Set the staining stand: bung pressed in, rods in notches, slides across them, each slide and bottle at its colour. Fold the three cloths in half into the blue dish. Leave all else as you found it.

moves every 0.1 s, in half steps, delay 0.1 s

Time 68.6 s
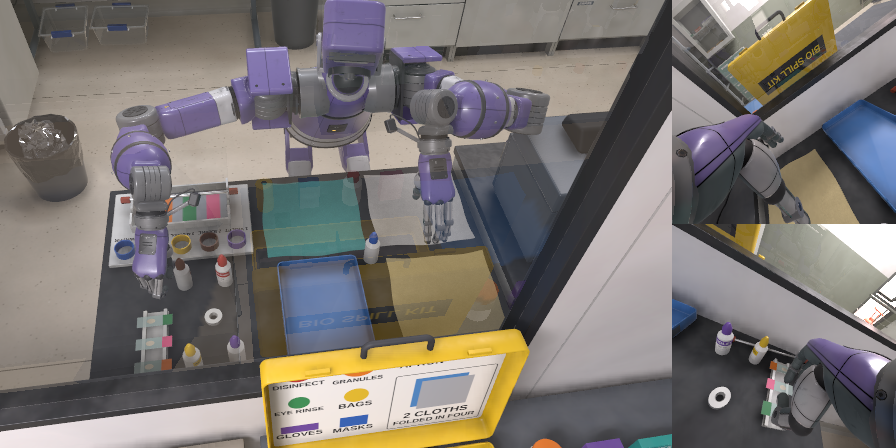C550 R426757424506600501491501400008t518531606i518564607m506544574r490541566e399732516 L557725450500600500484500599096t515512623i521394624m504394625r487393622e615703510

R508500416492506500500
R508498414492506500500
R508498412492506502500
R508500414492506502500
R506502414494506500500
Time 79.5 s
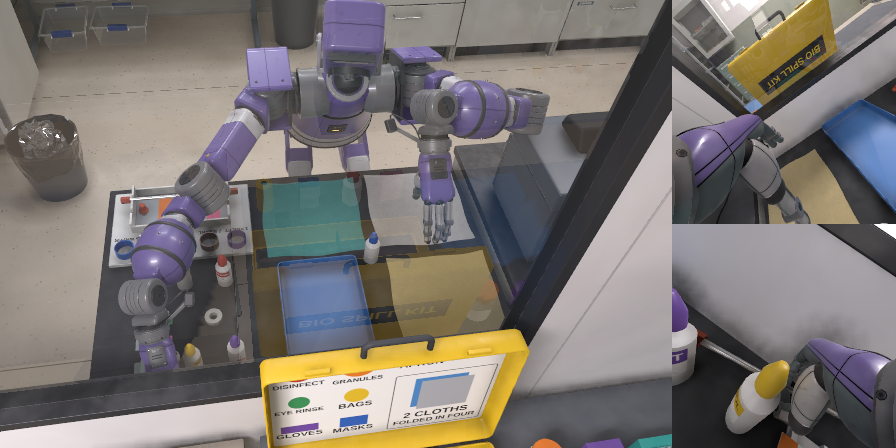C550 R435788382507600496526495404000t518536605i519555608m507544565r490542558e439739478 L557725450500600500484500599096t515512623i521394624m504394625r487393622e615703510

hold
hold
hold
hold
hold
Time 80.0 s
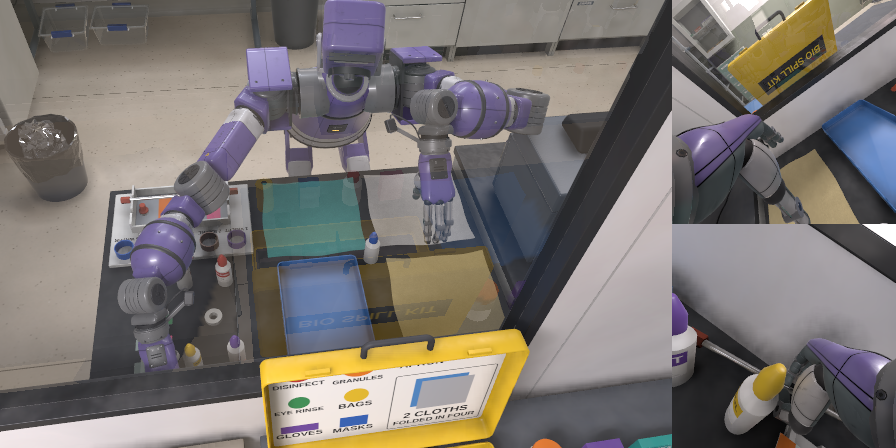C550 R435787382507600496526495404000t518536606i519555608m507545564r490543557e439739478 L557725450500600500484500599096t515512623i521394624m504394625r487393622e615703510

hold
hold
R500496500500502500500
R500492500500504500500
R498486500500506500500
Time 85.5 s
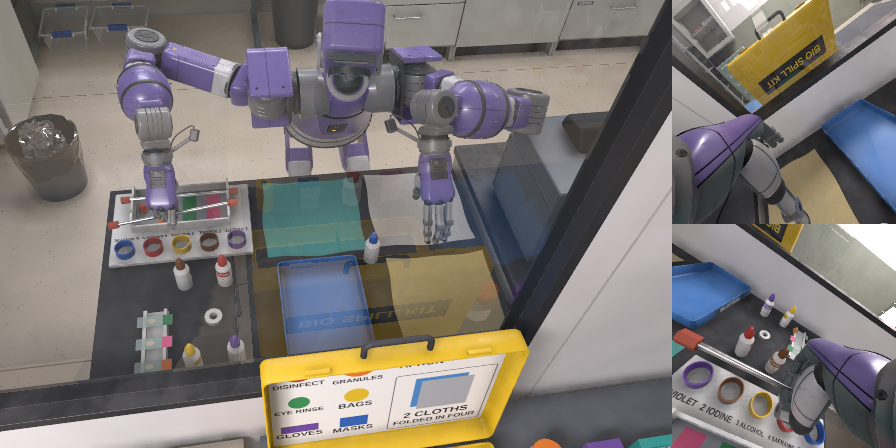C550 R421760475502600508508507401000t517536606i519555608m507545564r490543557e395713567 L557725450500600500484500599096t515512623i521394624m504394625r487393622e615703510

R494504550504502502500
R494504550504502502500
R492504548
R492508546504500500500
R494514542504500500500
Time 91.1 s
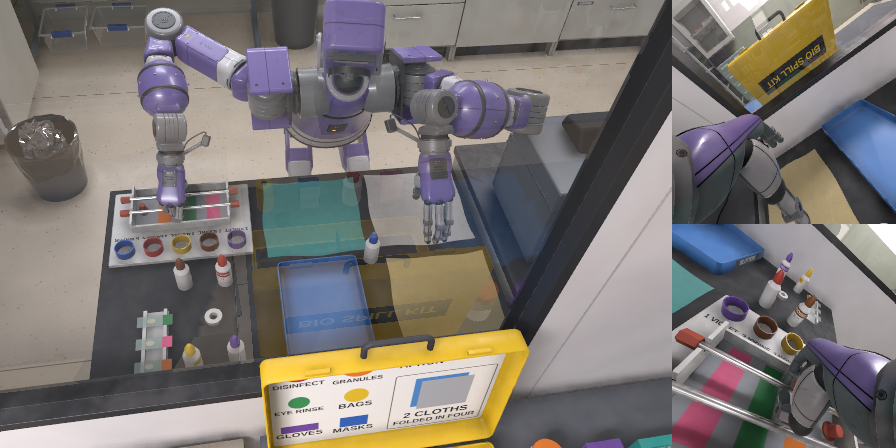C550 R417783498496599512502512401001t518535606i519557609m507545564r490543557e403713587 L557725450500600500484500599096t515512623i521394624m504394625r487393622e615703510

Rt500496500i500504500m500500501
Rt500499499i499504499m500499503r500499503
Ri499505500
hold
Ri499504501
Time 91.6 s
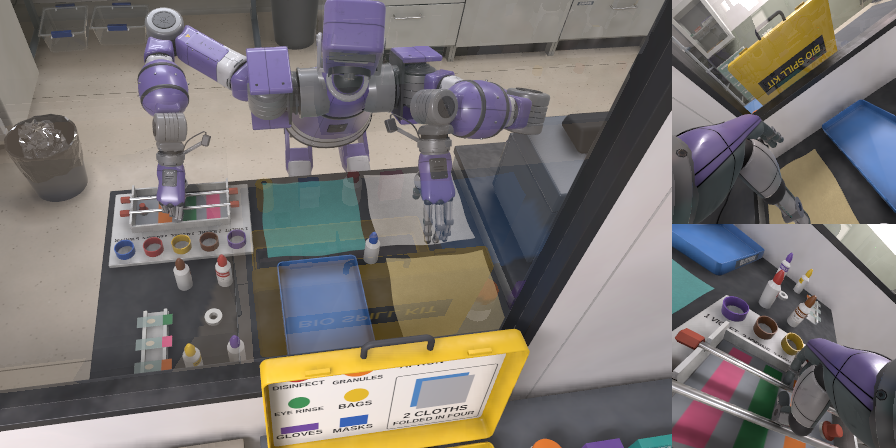C550 R417783498496599512502512401004t518533606i519561607m507544567r490542560e403713587 L557725450500600500484500599096t515512623i521394624m504394625r487393622e615703510

Ri499504501
hold
Ri500504501
Ri500504502
hold
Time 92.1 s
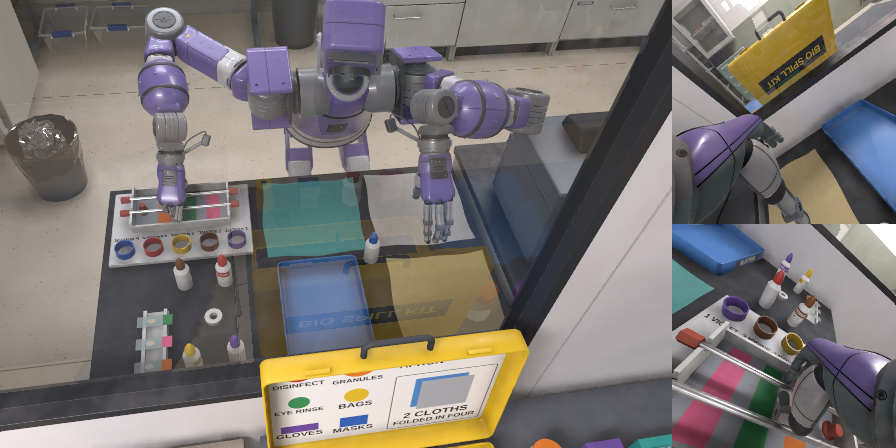C550 R417783498496599511502511401004t518533606i518561607m507544567r490542560e403713587 L557725450500600500484500599096t515512623i521394624m504394625r487393622e615703510

Ri500505502
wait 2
R500496498
R502488496
R502480496
R502472496
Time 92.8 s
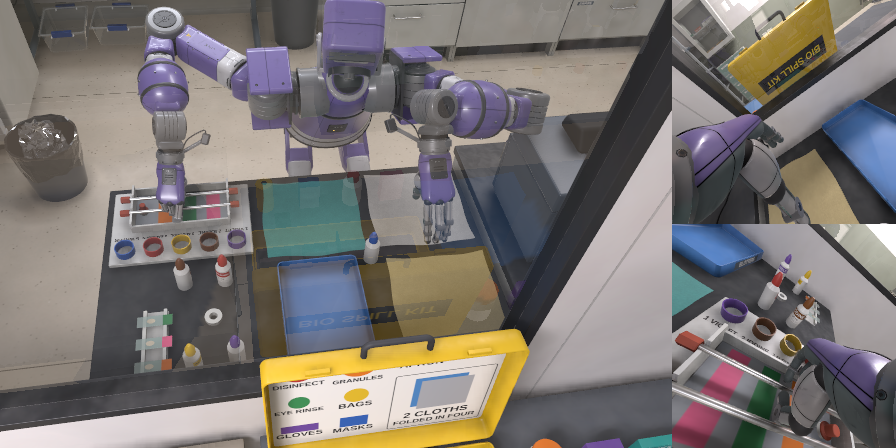C550 R417781498496599511502511401006t518533606i518566609m507544567r490542560e404713588 L557725450500600500484500599096t515512623i521394624m504394625r487393622e615703510

R500464498i500497499m500500503r500499502
R500458496t500499501i500496499m500500505r500499504e502500502
R498458490500498500500m500500505r500499504
R498458482498496500500m500500504r500500503
R498464476496494498500r500500502
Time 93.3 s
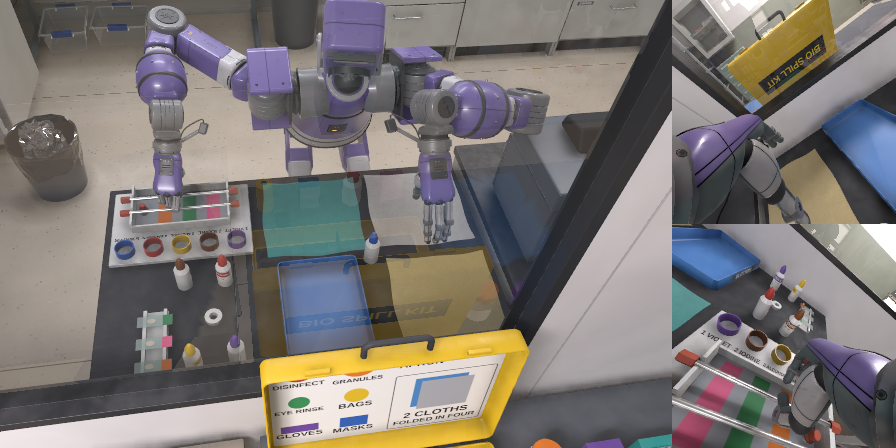C550 R417771496495599511502511401006t518532606i518563608m507544572r490540564e404712588 L557725450500600500484500599096t515512623i521394624m504394625r487393622e615703510

R498466470494492496500
R496468466492492496500r500500501
R496470466492492498500
R498470466494492498500
R498470466494492496500
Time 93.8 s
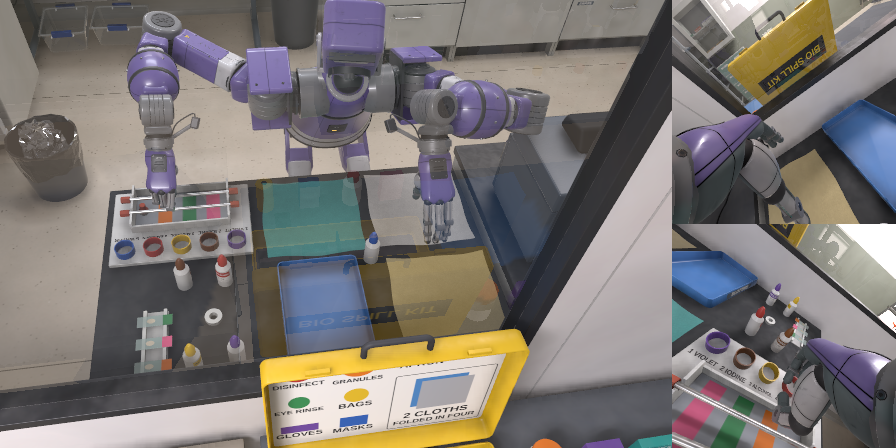C550 R417762488497600505510506401006t518532607i518562608m507544574r490540566e401712583 L557725450500600500484500599096t515512623i521394624m504394625r487393622e615703510

R496474470494492496500
R496478474494494498500
R498484482496496500500e492512486
R500488488496496500500
hold
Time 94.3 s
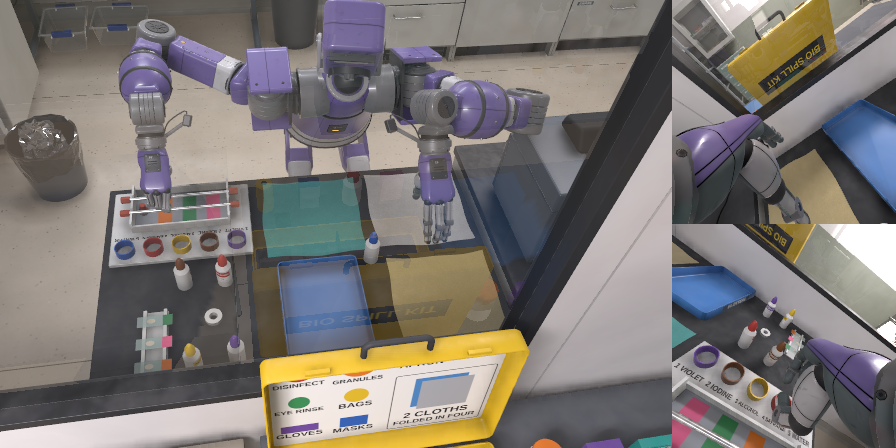C550 R416757481499600501515501401006t518532607i518562608m507544574r490541566e398714577 L557725450500600500484500599096t515512623i521394624m504394625r487393622e615703510

hold
R500500500
hold
Ri499500500
Rt500497504i499504506m499500505
Rt500485514i499517515m499502521
Rt501469517i501531516m498523542
Rt499466512i504534508m500555544
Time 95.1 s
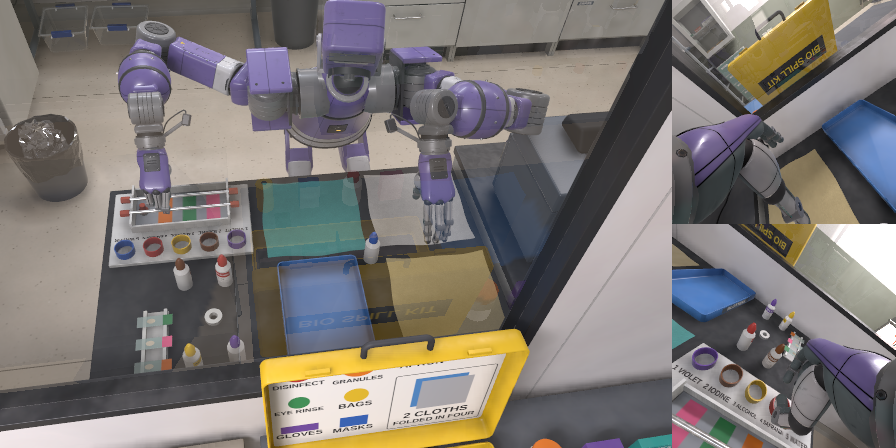C550 R416756481499600500516500401014t518527613i517570617m506543582r490541566e398715577 L557725450500600500484500599096t515512623i521394624m504394625r487393622e615703510

Rt499473502i506524500m501552526
Rt497486498i505511498m502537506
Rt498493498m501516499
hold
Rt499503501i500497501m500498500
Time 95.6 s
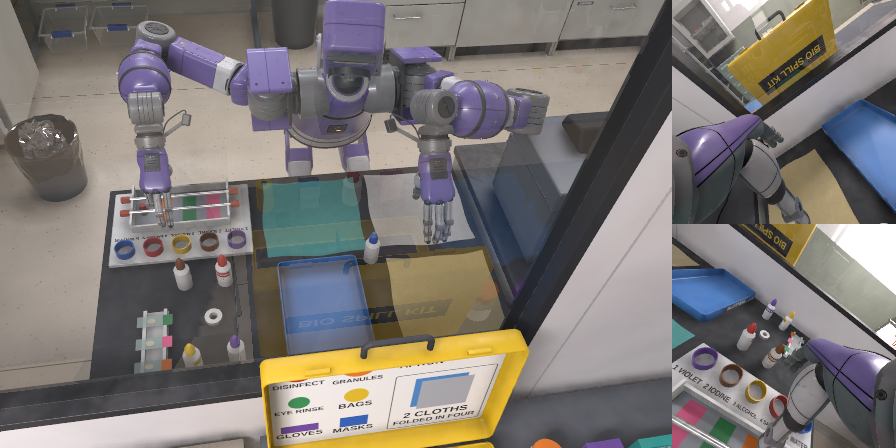C550 R416756481499600500516500401096t516489623i523606624m506603625r490541566e398715577 L557725450500600500484500599096t515512623i521394624m504394625r487393622e615703510

R500500492t500513501i500489501m500491500
R498500482t500516501i500484501m500487500
R498502468t500513500i500488500m500487500
R498502458t500512500i500489500m500487500
R498500444498500498500t500513500i500488500m500488500
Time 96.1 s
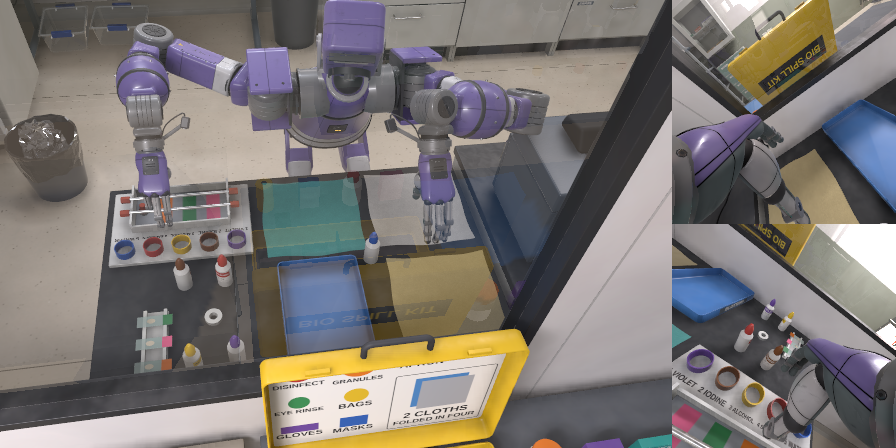C550 R416756477499600500516501401072t515504624i523590625m506592625r490541566e397715573 L557725450500600500484500599096t515512623i521394624m504394625r487393622e615703510

R498502434t500513500i500488500m500488500
R498502426t500511500i500489500m500488500
R496502426498500500500t500501500i500499500m500499500
R496500428i500499500m500500501
R498500426t500502500i500497500m500497500
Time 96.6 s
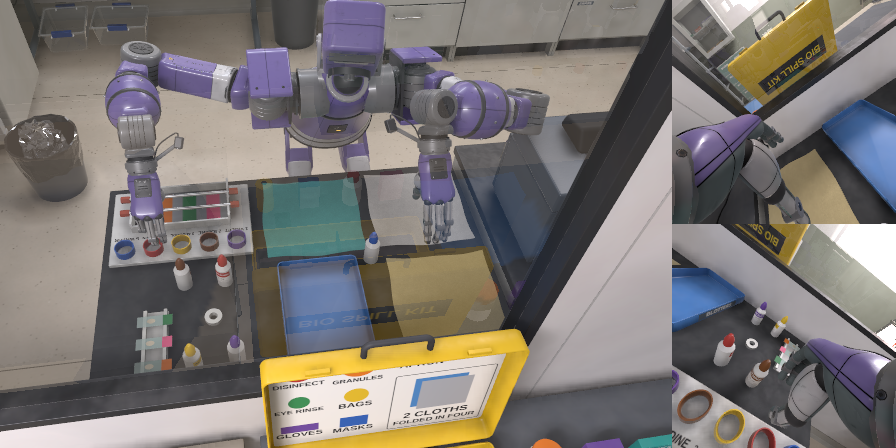C550 R415757460500600500516500401040t515520624i523575625m506575625r490541566e393718556 L557725450500600500484500599096t515512623i521394624m504394625r487393622e615703510

R498502424498500500500t500503500i500497500m500497500
R496502426496500500500t500501500i500499500m500499500
R496502428t500501500i500499500m500499500
R498502426t500505499i500497499m500497499r500500499
R498506428498502500500t500501500i501500500m500499500r500499500
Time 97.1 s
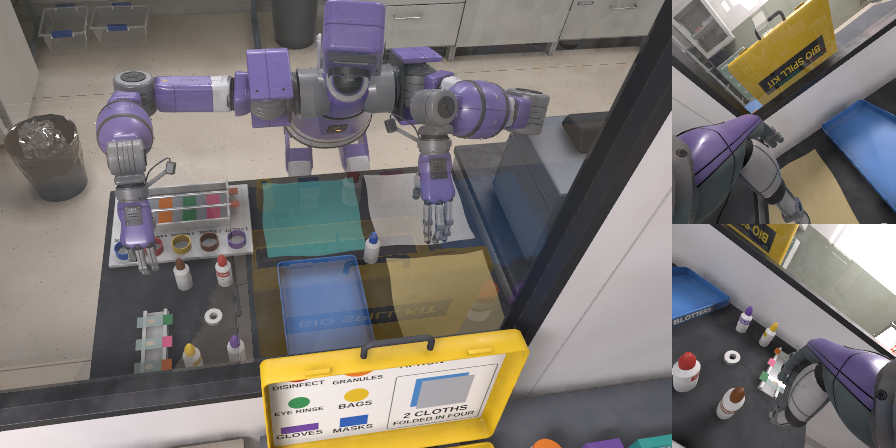C550 R415757441501600498516498401038t515520624i523573625m506574625r490541566e393725536 L557725450500600500484500599096t515512623i521394624m504394625r487393622e615703510

R498512432t500504500i500498500m500498500r500500499
R500528442t500499500i500501500m500500501r500500501
R502544452498500502500t500499500e512514466
R504558466i500501500
R504566476
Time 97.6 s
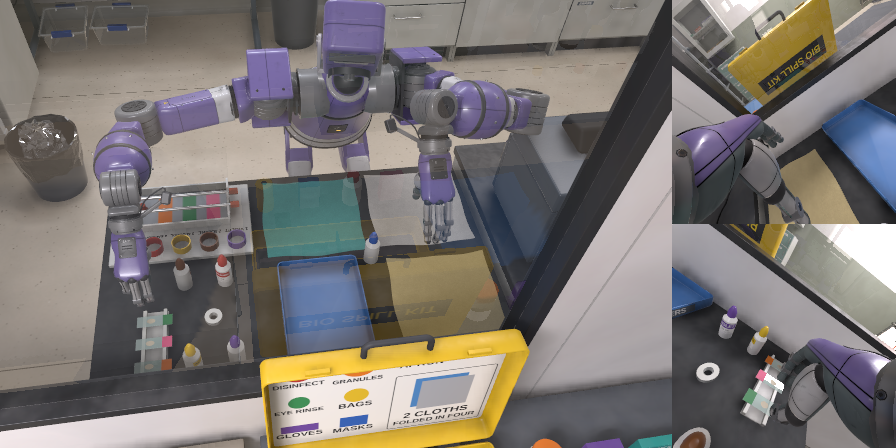C550 R415763425501600498516498401034t515522624i524572625m506572626r490540566e397732521 L557725450500600500484500599096t515512623i521394624m504394625r487393622e615703510

R502566488
R500556494
R500542498
R500532500
R500520502
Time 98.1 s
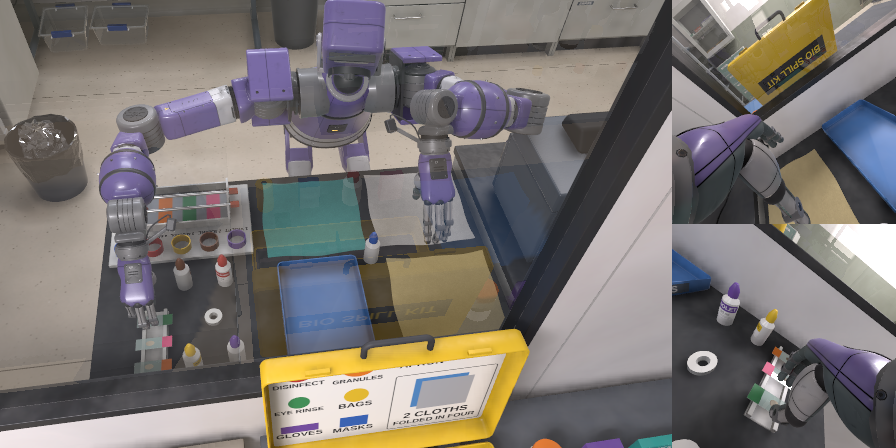C550 R415777421501600497516497401035t515522624i524572625m506572626r490540566e398735519 L557725450500600500484500599096t515512623i521394624m504394625r487393622e615703510

hold
hold
R500500500
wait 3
R500504500
R500506498
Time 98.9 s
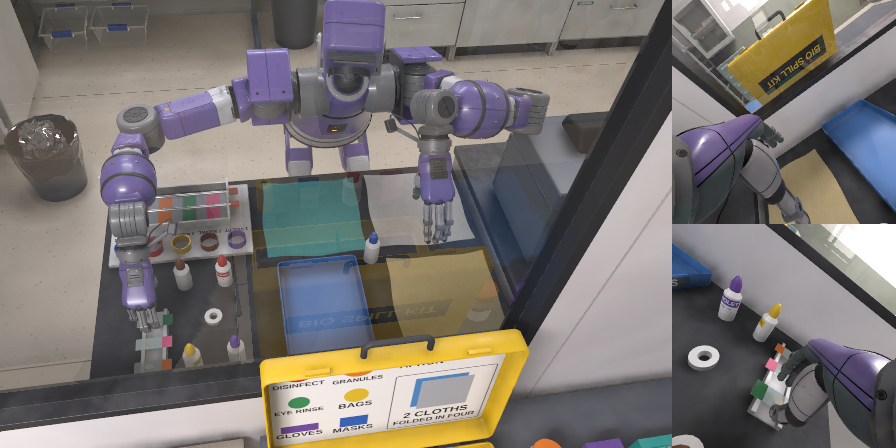C550 R415780421501600497516497401035t515522624i524572625m506572626r490540566e398735520 L557725450500600500484500599096t515512623i521394624m504394625r487393622e615703510

R500510500
R500512500
R500512500498500500500
R500512500
R500512500
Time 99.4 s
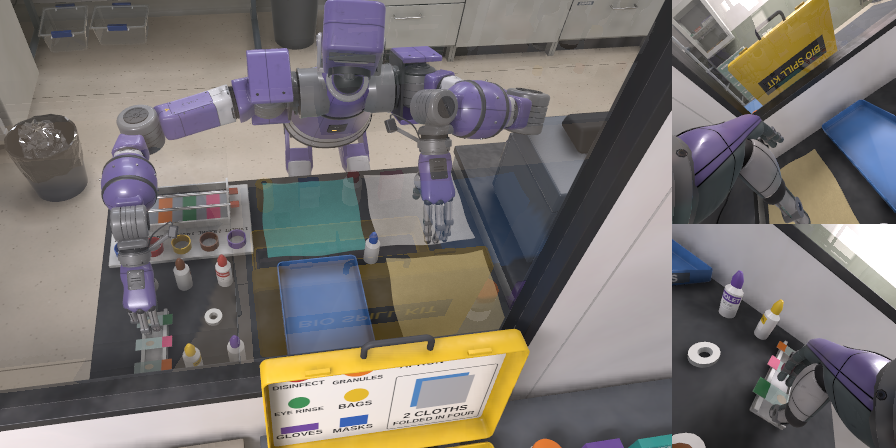C550 R415782421501600496516496401035t515522624i524572625m506572626r490540566e398736520 L557725450500600500484500599096t515512623i521394624m504394625r487393622e615703510

R500512500
R502512500
R502510500
hold
hold
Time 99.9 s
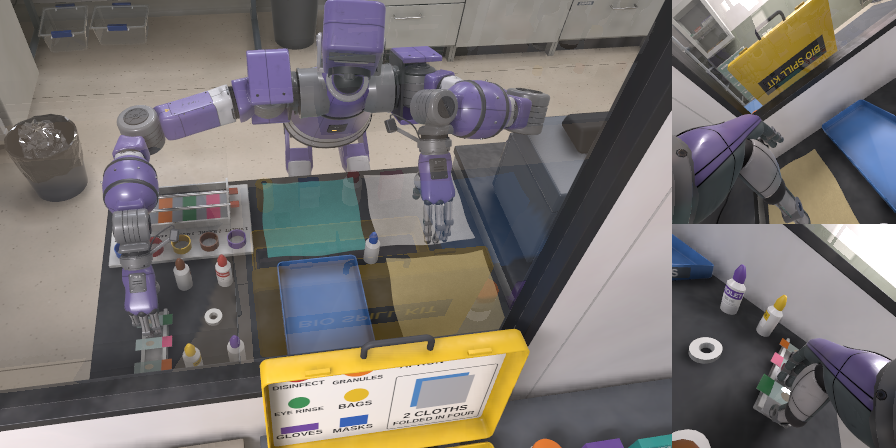C550 R415785421501600496516496401035t515522624i524572625m506572626r490540566e398736520 L557725450500600500484500599096t515512623i521394624m504394625r487393622e615703510

Rm500498499
Rt500506500i500495500m500493499
Rt500511500i500489500m500488499
Rt500511500i500489500m500490500
Rt500498500i500495500m500501500
Rt500504499i500500499m500499499r500500499
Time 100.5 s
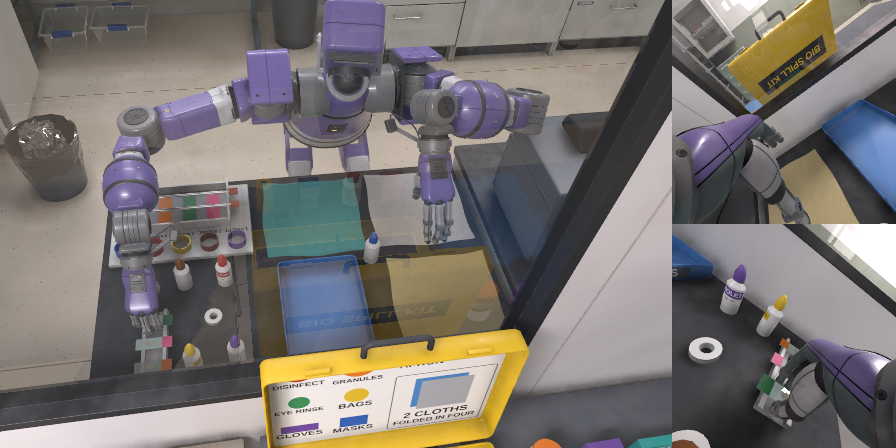C550 R415785421501600496516496401022t515526625i524564626m506564626r490540566e398736520 L557725450500600500484500599096t515512623i521394624m504394625r487393622e615703510

Rt501509497i499500499m500498498r500500497
hold
Rt501508498i499497499m500496499r500500497
Ri500495499m500495499r500500497
Rt500502500m500498500r500500497
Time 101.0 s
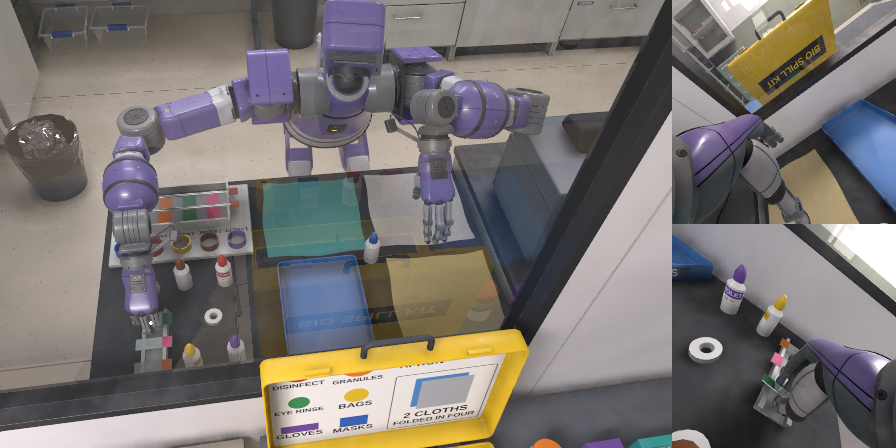C550 R415785421501600496516496401014t516534623i523563625m506562624r490540563e398736520 L557725450500600500484500599096t515512623i521394624m504394625r487393622e615703510

Rt499496502i501501501m500500501r500500504
Rt499499502i500498501m500499501
Rt499497501i500502501m500501501
Rt500505499i500497499m500497499r500501500
Rt500502500i500498500m500499500r500500501
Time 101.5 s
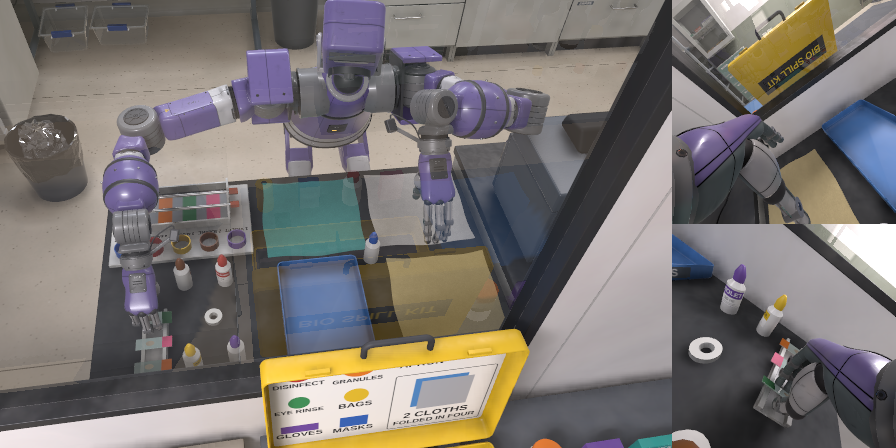C550 R415785421501600496516496401014t515532624i524562626m506561625r490540566e398736520 L557725450500600500484500599096t515512623i521394624m504394625r487393622e615703510

Rt500500501i500499500m500501500
R500500502t500491501i500507501m500509501
Rt500486500i500514500m500515500
R498500502t500486500i500514500m500514500
R498500502
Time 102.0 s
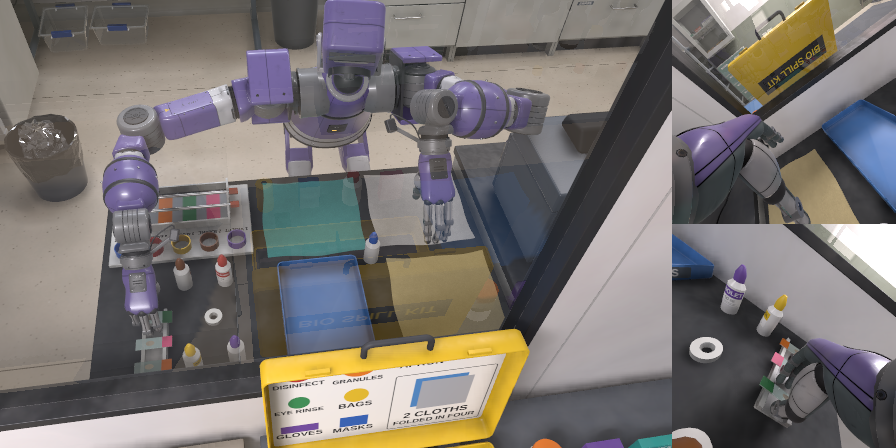C550 R415785421501600496516496401032t515524625i524570626m506571625r490540567e397736520 L557725450500600500484500599096t515512623i521394624m504394625r487393622e615703510

R498500504
hold
hold
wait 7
R500494500
R498484500500502500500
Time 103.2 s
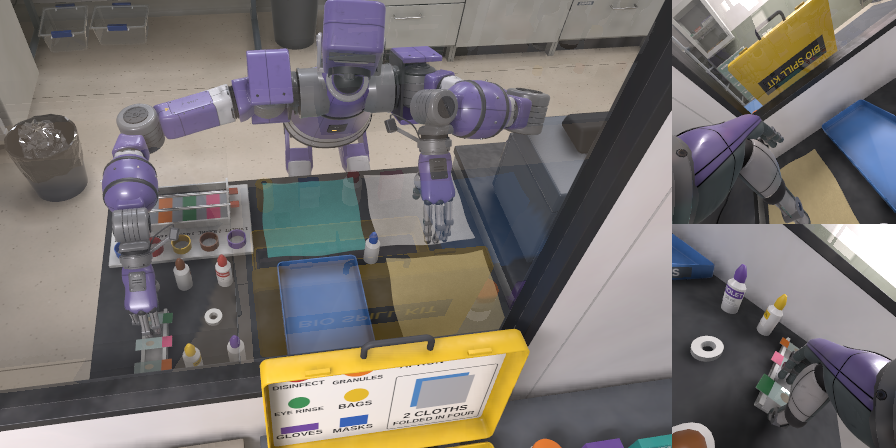C550 R415785422501600496516496401044t515518625i524576626m506576625r490540567e397736521 L557725450500600500484500599096t515512623i521394624m504394625r487393622e615703510

R496474502500506500500
R496468502500508500500
R498470502500506500500
R498478502500506500500
R498488502
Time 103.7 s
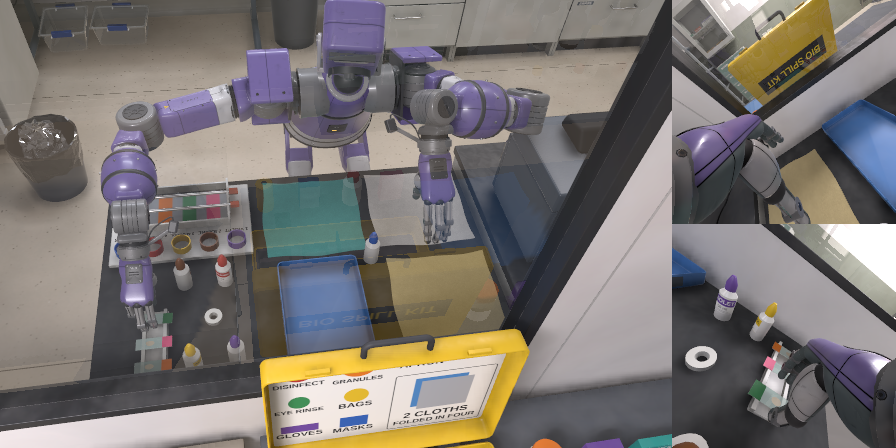C550 R414779422500600496511496401044t515518625i524576626m506576625r490540567e397734521 L557725450500600500484500599096t515512623i521394624m504394625r487393622e615703510

hold
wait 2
Rt500499499i500502500m500499500
Rt500493501i498509502m499491497
Rt500482501i495519501m499475479
Rt500476499i495524498m500469459
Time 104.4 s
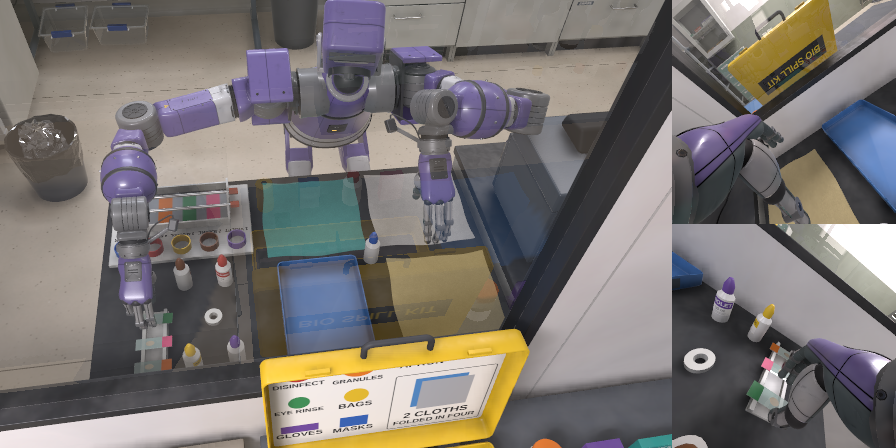C550 R414778423500600496510496401046t515516625i523580626m506574625r490540567e397734521 L557725450500600500484500599096t515512623i521394624m504394625r487393622e615703510

Rt500479497i494519496m500480461
Rm501495475
Rm501500489
Rm500500495
Rm500499497
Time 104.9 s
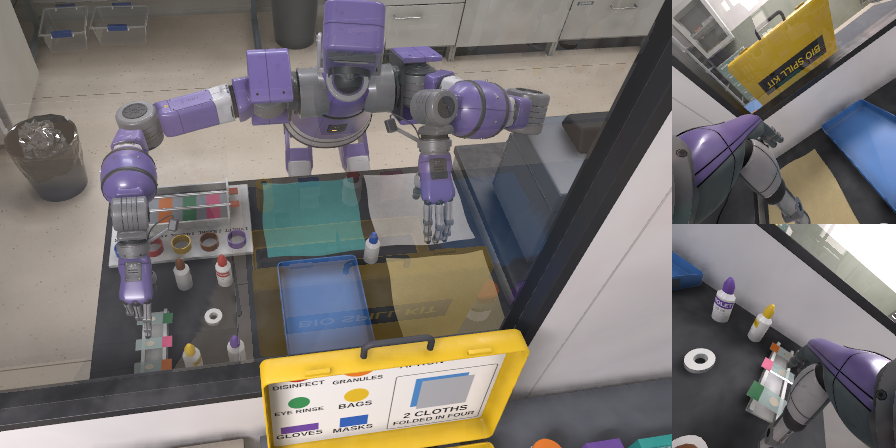C550 R414778423500600496510496401071t515489623i516606624m506544577r490540567e397734521 L557725450500600500484500599096t515512623i521394624m504394625r487393622e615703510

Rt500508502i499490502
R500502500t500514502i499485502
Rt501515499i500484496
R500504500t500511495i500488491
R500504500t500509489i501489484
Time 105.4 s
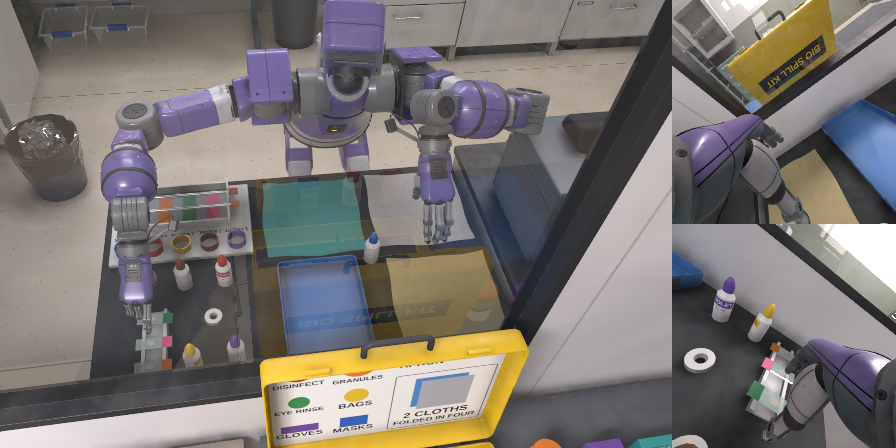C550 R414778423500600496510496401050t515501625i515590624m506543574r490540567e397734521 L557725450500600500484500599096t515512623i521394624m504394625r487393622e615703510

R500506500t500511484i501489487
R500506500t501510487i501491492
R500508500i500497498
R500508500t500503498i500497500
R500508500t500502500i500499500
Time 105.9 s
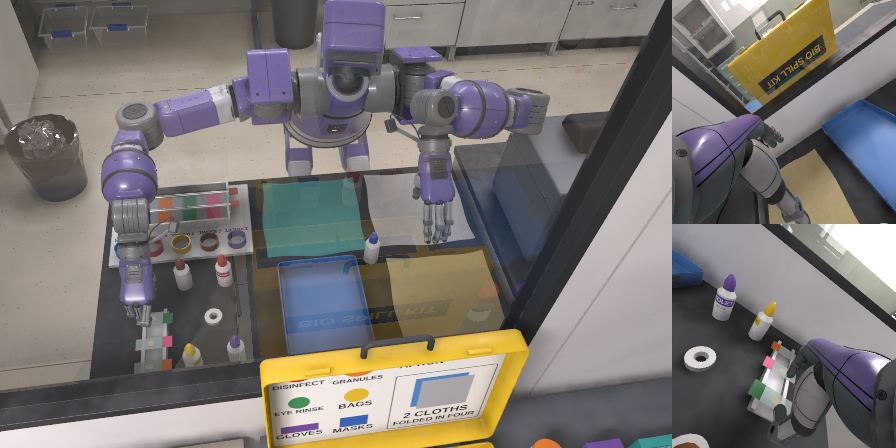C550 R414779423500600496510496401026t516517607i516574607m506543574r490540567e397734521 L557725450500600500484500599096t515512623i521394624m504394625r487393622e615703510

R500508500t500503499i500497499m500500499r500500498
R500508500t500502500i500499500m500501500r500500499
R500508500t500501500i500498500
R500506500t500503499i500497499m500500498r500500498
R500506500t500499500i500500499m500499500r500500501
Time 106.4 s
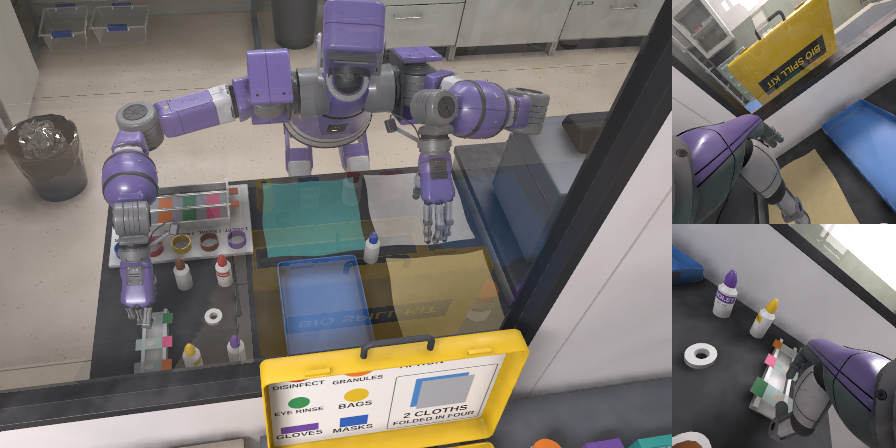C550 R414781423500600496510496401022t516520606i517572607m506544574r490540565e397735521 L557725450500600500484500599096t515512623i521394624m504394625r487393622e615703510

R500506500t501500500i500502500r500500501
R500506500
R500506500i500501501
R500506500
hold
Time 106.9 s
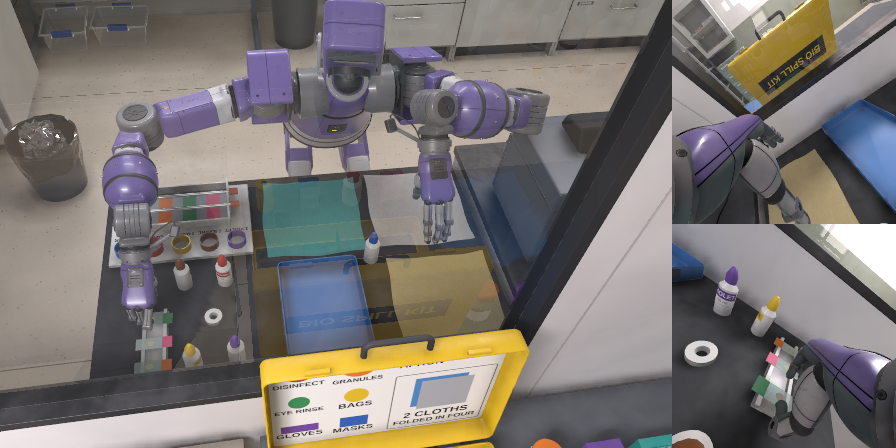C550 R414783423500600496510496401021t517521606i517572607m506543574r490540566e397735521 L557725450500600500484500599096t515512623i521394624m504394625r487393622e615703510

R500502500
hold
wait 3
R500504500
R500506500502500500500
R500510500
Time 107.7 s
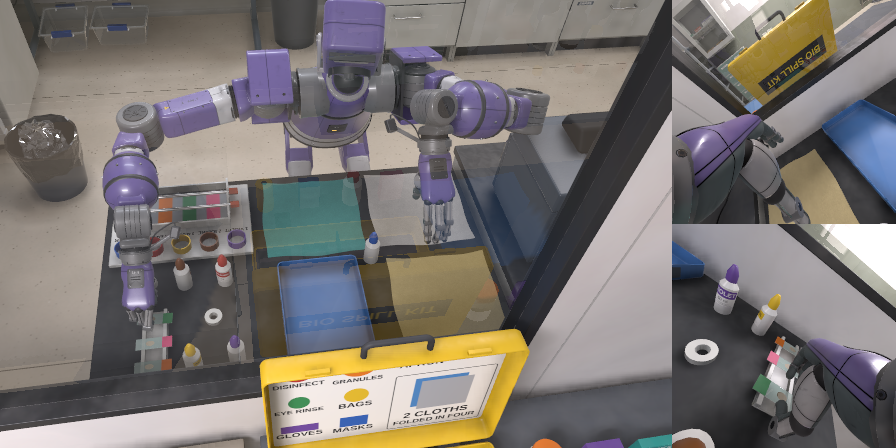C550 R414784423500600496510496401021t517521606i517572608m506543574r490540566e397735521 L557725450500600500484500599096t515512623i521394624m504394625r487393622e615703510

R500510500
R500512500
R500496500
hold
hold
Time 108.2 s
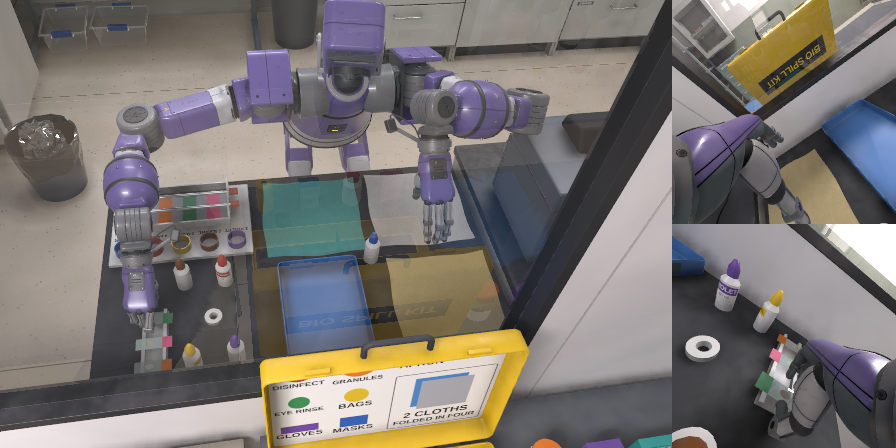C550 R414785423500600497510497401021t517521606i517572608m506543574r490540566e397736521 L557725450500600500484500599096t515512623i521394624m504394625r487393622e615703510

R500500500
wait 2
Rt500505500i500495500
hold
Ri500495500
Rt500502500i500495500
Ri500495500
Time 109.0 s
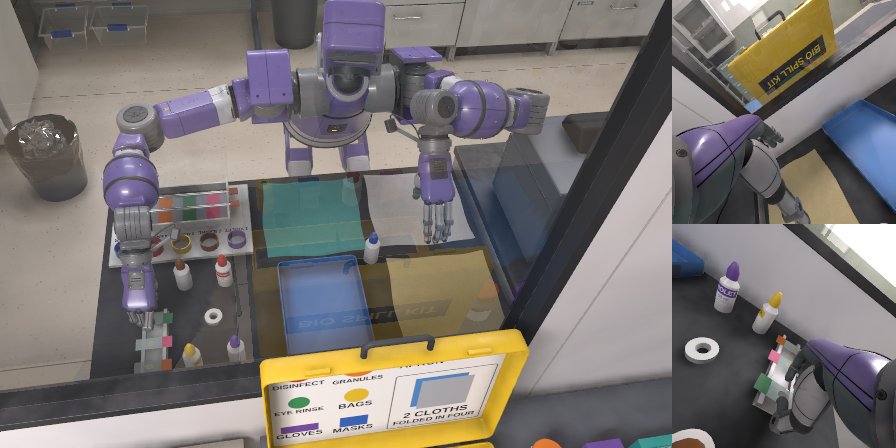C550 R414785423500600497510497401014t517526606i517567608m506543574r490540566e397735521 L557725450500600500484500599096t515512623i521394624m504394625r487393622e615703510

Rt501502500i501495500
Rt501503500i501495500
Rt500504500i500495500
Rt500504500i500495500
Rt500504500i501495500
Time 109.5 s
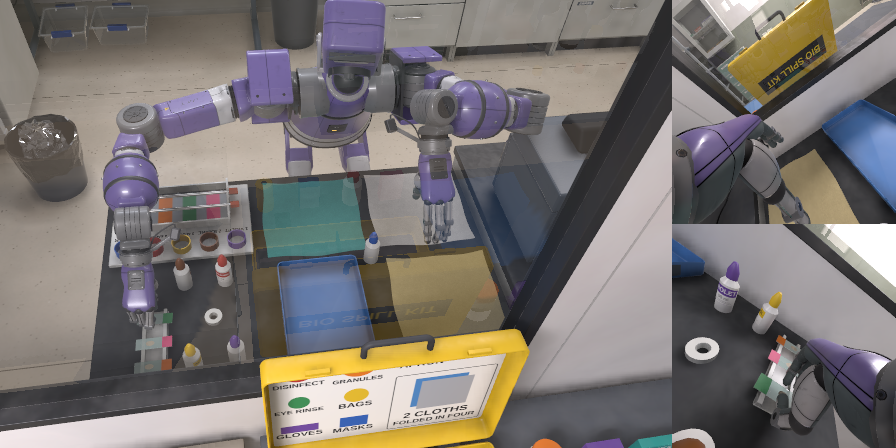C550 R414785423500600497510497401006t518530606i518559608m506543574r490540566e397735521 L557725450500600500484500599096t515512623i521394624m504394625r487393622e615703510

Rt500503500i501495500m500501501
Rt500503500i501495500
Rt500504500i500496499
Rt500504500
Rt500504500
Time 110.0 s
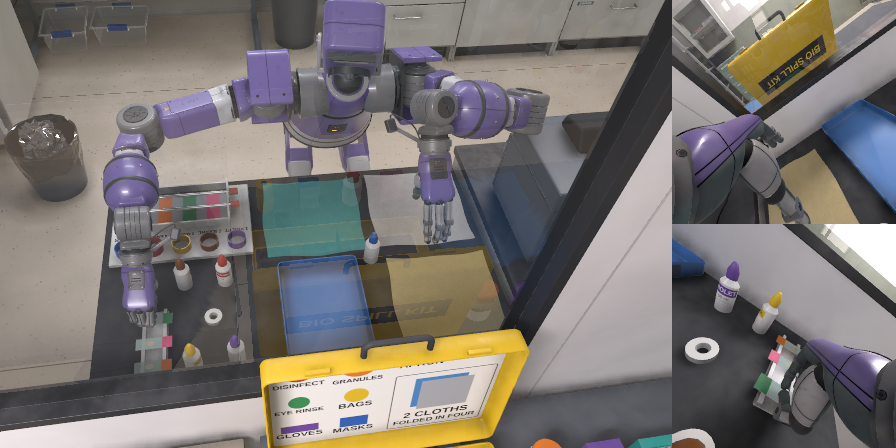C550 R414785423500600497510497401000t518536607i519552608m506544575r490540566e397735521 L557725450500600500484500599096t515512623i521394624m504394625r487393622e615703510

Rt500503500i500499500
Rt500504500
Rt500505500
Rt500502499i500498499m500500499
Rt501502498i501496498m500500497r500500498
Rm500500497r500500497
